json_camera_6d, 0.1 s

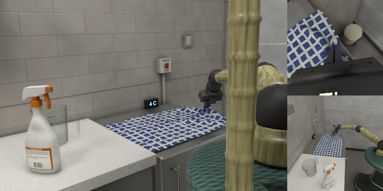R 337 63 1373, -5 68 73, 99 -9 15, 3. Camera 401, -5 -98 -21
{"arm": {"position": [0.337, 0.063, 1.373], "rotation": [-0.163, -0.732, 0.662, 0.985, -0.086, 0.149], "gripper": 0.003}}

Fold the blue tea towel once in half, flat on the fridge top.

{"arm": {"position": [0.356, 0.063, 1.386], "rotation": [-0.163, -0.748, 0.643, 0.986, -0.107, 0.126], "gripper": 0.002}}
